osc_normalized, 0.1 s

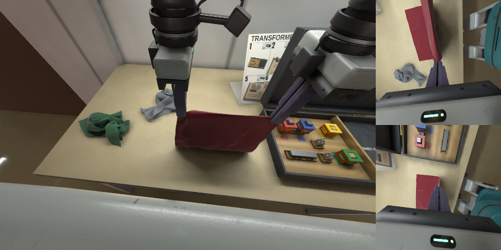R 365 -200 1021, 0 0 -100, -100 -1 0, 2. L 362 46 1021, 1 0 -100, -100 0 -1, 2. Base. Head 6 54. Camera 142 7 1268, 58 6 -81, 10 -100 0

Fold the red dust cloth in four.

[-0.057, 0.000, -0.051, 0.000, 0.000, 0.000, 0.96, -0.056, -0.001, -0.051, 0.000, 0.000, 0.000, 1.00, 0.000, 0.000, 0.000, 0.000, 0.000]
